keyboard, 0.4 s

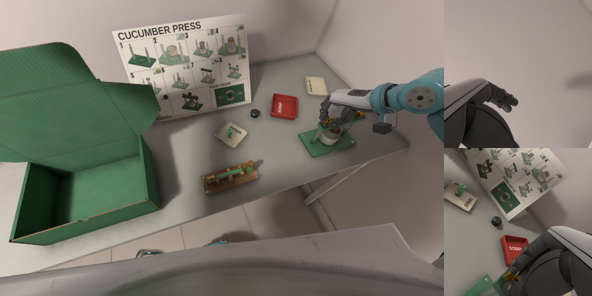R 309 429 354, 0 100 4, -54 -3 84, 6, tips 15 36 124, 21 55 125, 4 59 125. L -124 -41 443, 5 90 43, -11 44 -89, 96, tips 15 12 123, 21 -106 124, 4 -106 125. Base. Camera 560, 0 85 52, 100 0 0

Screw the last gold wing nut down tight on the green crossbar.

R> a7 r3 w3 k1 z5 thumb -1 -14 4 index 0 8 2 middle 0 10 3
